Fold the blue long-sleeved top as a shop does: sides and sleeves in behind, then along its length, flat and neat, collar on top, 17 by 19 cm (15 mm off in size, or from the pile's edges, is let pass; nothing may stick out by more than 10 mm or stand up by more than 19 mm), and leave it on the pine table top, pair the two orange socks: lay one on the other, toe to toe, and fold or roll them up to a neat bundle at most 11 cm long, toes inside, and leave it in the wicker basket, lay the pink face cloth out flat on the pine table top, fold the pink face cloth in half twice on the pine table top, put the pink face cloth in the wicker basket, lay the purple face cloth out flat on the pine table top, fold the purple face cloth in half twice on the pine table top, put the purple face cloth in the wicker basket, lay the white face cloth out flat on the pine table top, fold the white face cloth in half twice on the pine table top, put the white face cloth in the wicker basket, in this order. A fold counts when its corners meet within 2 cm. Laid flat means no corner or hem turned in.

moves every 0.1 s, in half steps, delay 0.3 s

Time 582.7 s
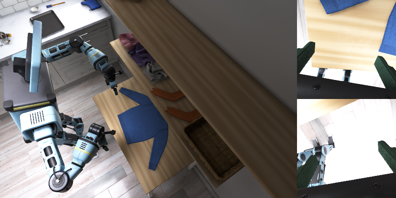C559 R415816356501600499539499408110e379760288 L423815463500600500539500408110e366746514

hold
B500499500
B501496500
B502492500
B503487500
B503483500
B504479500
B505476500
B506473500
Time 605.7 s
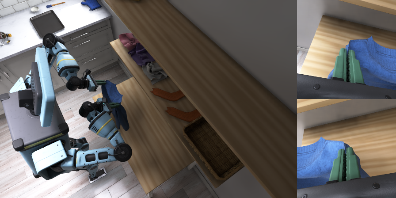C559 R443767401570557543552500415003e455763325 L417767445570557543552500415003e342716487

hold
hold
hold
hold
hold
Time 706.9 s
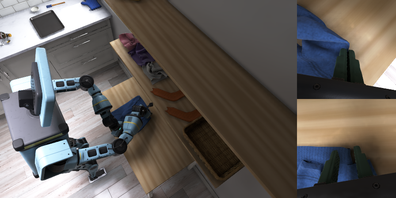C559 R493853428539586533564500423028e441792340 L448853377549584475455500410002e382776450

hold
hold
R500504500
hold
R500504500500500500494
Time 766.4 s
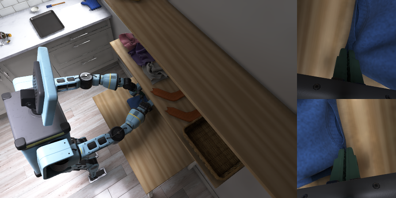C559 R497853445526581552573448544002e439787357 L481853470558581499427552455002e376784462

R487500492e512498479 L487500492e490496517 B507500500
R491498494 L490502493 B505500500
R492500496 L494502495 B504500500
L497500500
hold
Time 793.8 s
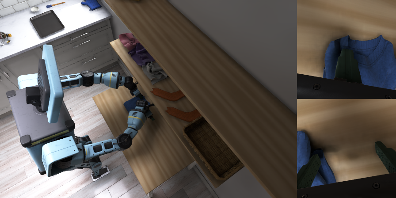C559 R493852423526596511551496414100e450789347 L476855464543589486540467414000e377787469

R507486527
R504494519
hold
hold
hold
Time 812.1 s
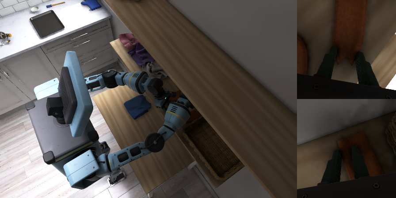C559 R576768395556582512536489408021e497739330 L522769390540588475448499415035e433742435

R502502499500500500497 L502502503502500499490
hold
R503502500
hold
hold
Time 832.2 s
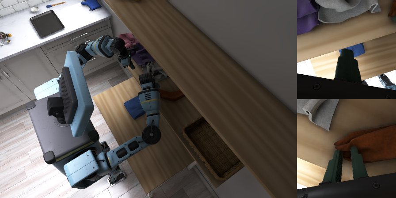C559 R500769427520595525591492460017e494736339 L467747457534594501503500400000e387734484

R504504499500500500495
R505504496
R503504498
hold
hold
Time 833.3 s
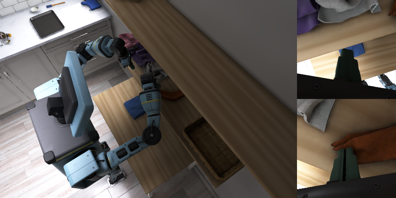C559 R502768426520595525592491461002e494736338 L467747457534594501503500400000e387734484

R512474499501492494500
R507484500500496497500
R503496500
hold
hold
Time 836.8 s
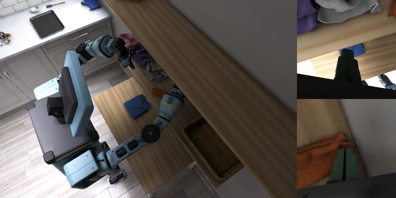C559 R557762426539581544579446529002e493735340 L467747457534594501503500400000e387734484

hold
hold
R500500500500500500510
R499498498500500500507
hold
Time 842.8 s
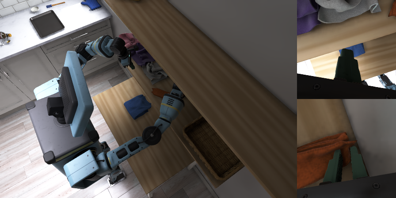C559 R557762425540580545578445530016e494736338 L467747458534594501503500400000e387734484

R471476491500514510500
R462480493501518512500
R455480496501518512505
R450482499499518513500
R447484502499518513500
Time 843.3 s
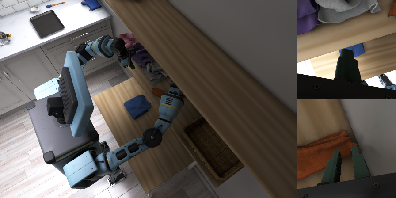C559 R551754422539582543582448525020e495730334 L467747457534594501503500400000e387734484

R444486504501516512500
R444490504502516513505
R445494503502518513500
R445498503499518513500
R448502503496520515500
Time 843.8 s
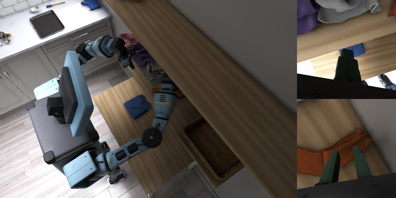C559 R537749422537585537590457509025e495727333 L467747458534594501503500400000e387734484

R449506505495522516500
R450510507493522515500e487490522
R450514507493522515503
R449516505493522515500
R449520508495522516500
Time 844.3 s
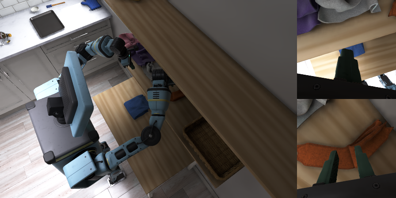C559 R523749423531590529595470492030e493726336 L467747457534594501503500400000e387734484

R450524509495522516500
R448528511493522515500
R448532511493522515500
R454530509493520515503
R475516506
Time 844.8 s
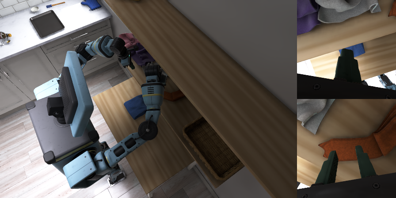C559 R509754425523596518595483473033e490726342 L467747457534594501503500400000e387734484

R494504502
hold
hold
R500500500
hold
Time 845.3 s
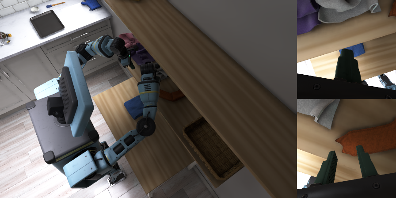C559 R499759427516598512591489461036e487729347 L467747458534594501503500400000e387734484

hold
R503516500499500506500
R503530500497500510503
R503534500494500512500
R500526500494498509500
R500524500496498505500
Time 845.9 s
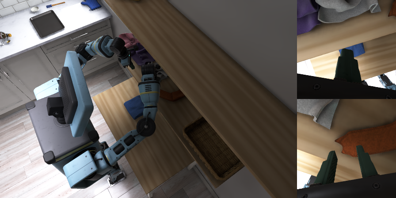C559 R500762427514598511592492461036e487729347 L467746457534594501503500400000e387734484

R500522500
R500518500
R502514499
R502508499
R500504500
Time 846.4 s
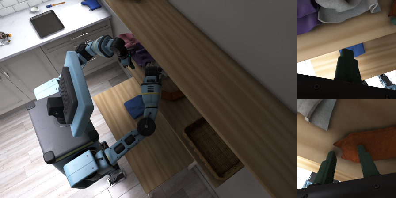C559 R500768427508599508592496462039e487734349 L467746457534594501503500400000e387734484

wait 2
R502502499500500500495
R504502499500500500489
R506502498
R506502498501500502495e502494496
R506502498e504494495
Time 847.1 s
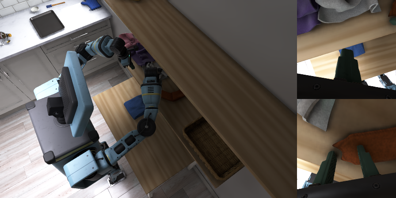C559 R500770427508599508592495462034e487735349 L467747457534594501503500400000e387734484

R506504498500502500494
R506504498
R504504499500500500495
R506504498
R506504498500500500496
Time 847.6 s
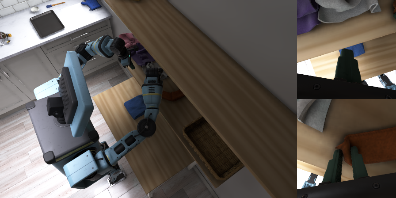C559 R502770426508599508592496461017e488734348 L467747457534594501503500400000e387734484

R506504498
R504504499500500500495
R506504498
R506504498
hold
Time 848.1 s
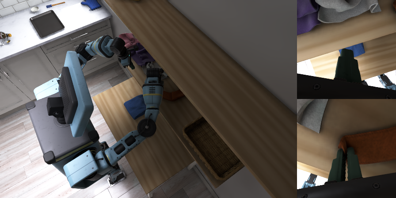C559 R503770426508599508592496461006e488734348 L467747457534594501503500400000e387734484

hold
hold
R507486500499490496500
R512466499501482492500
R517454500503480490500
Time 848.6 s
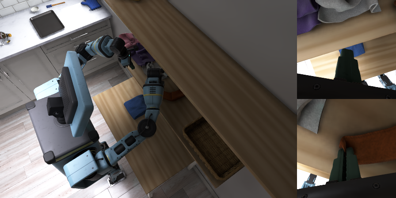C559 R504770426508599508592496461003e488734347 L467747457534594501503500400000e387734484

R522456499502480489500
R529458499502480489500
R534462500502480489500
R543466501502482489500
R547470500503482490500
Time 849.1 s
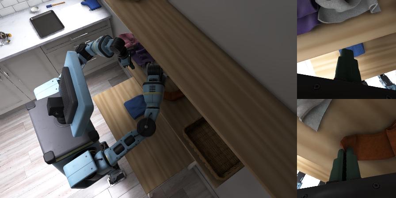C559 R508760425515598511597488477003e488729347 L467746457534594501503500400000e387734484

R549472499503482490500
R549476499502482489500
R552482499502482489500
R556488499502482489500
R556492499502482489500
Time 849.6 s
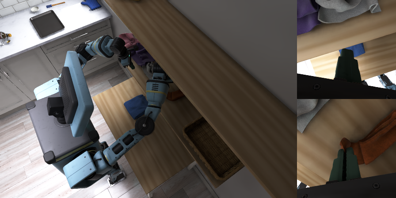C559 R520751425521596516598480494003e486724347 L467746457534594501503500400000e387734484

R556496499502482489500
R554502500502480489500
R553508501503480490500
R547514500505482489500
R544518500503482488500
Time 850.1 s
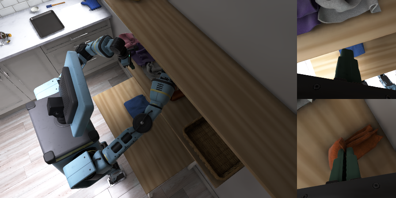C559 R535749425527594522595470510003e484722350 L467746457534594501503500400000e387734484

R540524498502480489500
R530528500502480489500
R522528499503484490500
R514526499501486492500
R509528499501486492500
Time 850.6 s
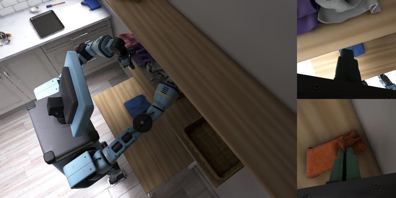C559 R547754424531590529588461527003e483725351 L467746457534594501503500400000e387734484

R506526501502486493500e522514472
R503516500e511506485
R500502500
hold
hold
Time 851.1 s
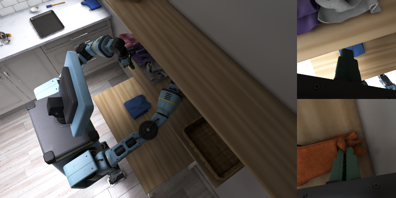C559 R551761424534587535581454537003e490731343 L467746457534594501503500400000e387734484

R501500502500500497510
R504498502502500496511
R506498501502500496500
R508498504502500496500
R514496509506500491500
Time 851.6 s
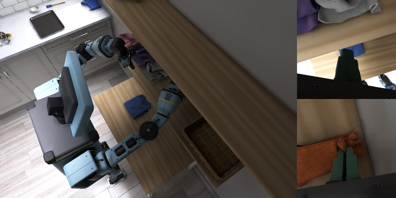C559 R550761425534587536580453537010e491731342 L467747457534594501503500400000e387734484

R519490513508500487503
R512482506506500491500
R500474500504500495503
R491468494504500495500
R485468489502500496510
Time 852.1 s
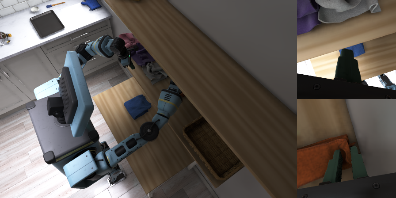C559 R554759427541582539576446535017e491732342 L467747457534594501503500400000e387734484

R476474480494498505500
R464482472485496511510
R454488464482496513500
R451494459483498515507
R448500459483498520500e506484481
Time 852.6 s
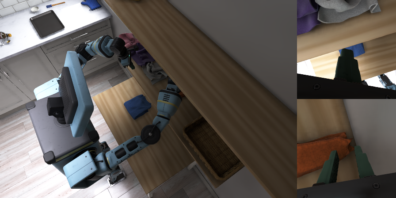C559 R551752424542582540575445536030e493728337 L467746457534594501503500400000e387734484

R447506462482500526508
R448510466483500527500
R452512471484500526500
R470510480490500517500
hold
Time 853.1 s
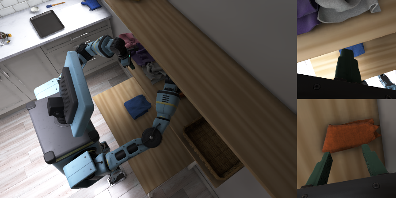C559 R536751413524594525583467545055e495725332 L467747457534594501503500400000e387734484

R499502498
hold
R500502503499500498495
R501514509502506489500
R501526514506514478496
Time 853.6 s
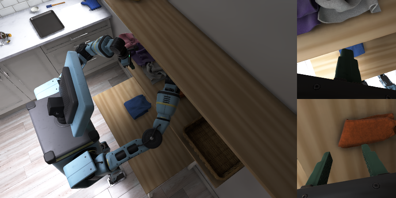C559 R530752409515597519586478547055e495725331 L467747457534594501503500400000e387734484

R501530514508514477500
R503526510507512480500
R504528505503508488500
R501528504
R501526502
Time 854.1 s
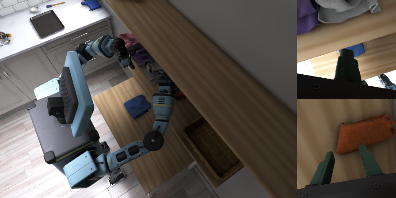C559 R531757412531593521585463538046e497728329 L467747457534594501503500400000e387734484

R501526502
R503524500
R501520502
R500512500
hold
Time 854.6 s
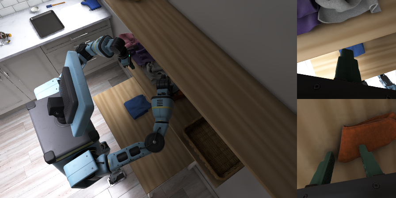C559 R531765413534591521584460536046e498732328 L467747457534594501503500400000e387734484

R500502500
hold
R500502500500500500493
R503502500
R504504502500500500491
R504502502e498494501
R504502502500500500493
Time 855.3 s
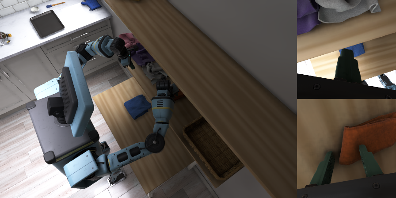C559 R531767413535591521584460536042e498733328 L467747457534594501503500400000e387734484

R507502502
R504504502500500500494
R504502502
R504502502500500500493
R504502502
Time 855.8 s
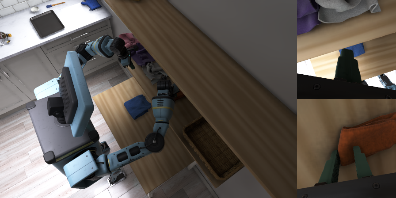C559 R532768413534592521584460536026e498733328 L467747457534594501503500400000e387734484

R504502502500500500495
R506502501
R506504501
R504504502
R504504502
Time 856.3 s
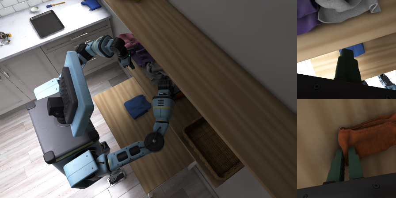C559 R533768414534591521584460536009e498733329 L467746457534594501503500400000e387734484

hold
hold
hold
R500502500 L506500498
R490498493503500500500 L528498487500502497500
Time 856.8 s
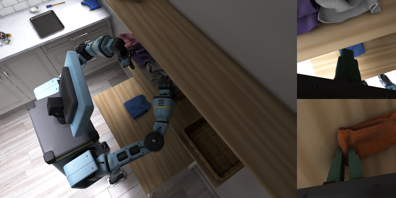C559 R534768414534591521584460536009e498733329 L467747457534594501503500400000e387734484

R479496485504500502500 L553496474500506493500
R475496479505500504500 L565496470499506491500
R471496477505500504500 L568498470496504491500
R465496476505500504500 L569502472491502491500e541498475
R460498475504500505500 L570504474486502491500e538502475
R457500475504500505500 L574506476485504489500
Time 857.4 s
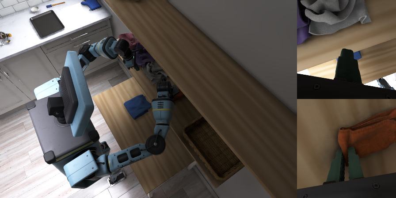C559 R531768412534591523585460535009e499734324 L475746454537593500500499400000e394734480

R461498477505500504500 L571508478485504489500
R469500481 L565510477484502492500
R479500488502500503500 L559508479484502492500
R489496495501500504500 L550510481487500492500
R497492500499500506500 L547514483491500494500
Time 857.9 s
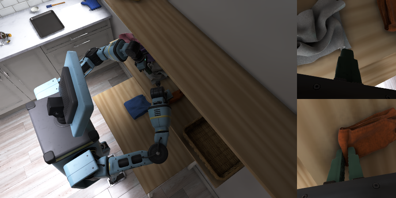C559 R521767405531591527586461533008e502735315 L494747447545589488496489401000e406735473

R501486502498500504500 L543512484492500496500
R504482502498500504500 L538512485493500498500
R505478504498500504500e496480508 L529508489495500496500
R506476505498500504500 L521506492495500496500
R510476507496500505500 L509504496496500498500
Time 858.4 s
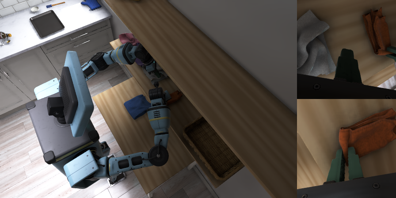C559 R517766403528592528587464533008e502735313 L510750441550583476494476403000e414738465

R514478509495500506500 L502502499497500500500
R518476511496500508500
R521476512496500508500
R514484509
hold
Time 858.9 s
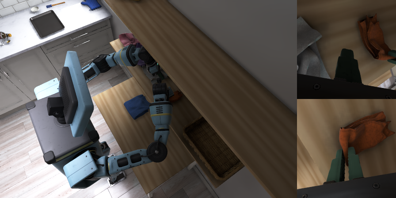C559 R520759405523594525589469534008e500730318 L515752439551581473494472404000e417739462

hold
hold
R512494506498500501500
R525486514498500504500
R530488518498500504500
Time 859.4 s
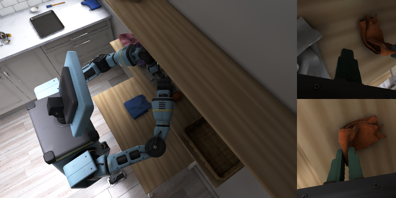C559 R522756407520595524590473534008e499728322 L515752439551581473494472404000e417739462

R529494519
R531500519498500501500
R533504518
R532506516
R531508515500500497500
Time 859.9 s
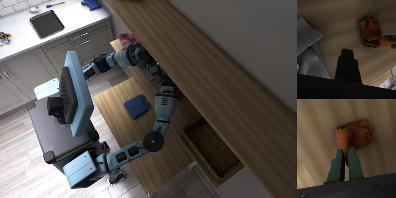C559 R528753410517596522591476535008e496726329 L515752439551581473494472404000e417739462

R528510514502500496500
R527512513504502495500
R525512511505502494500
R521514509504500495500
R514510505
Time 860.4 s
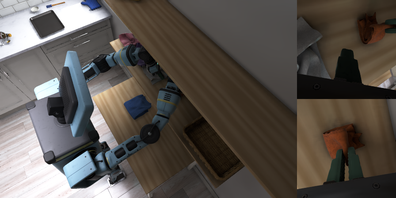C559 R537755414518596522590475535008e492726338 L515752439551581473494472404000e417739462

R504504502500500497500
hold
hold
R508498504502500499500
R515496507
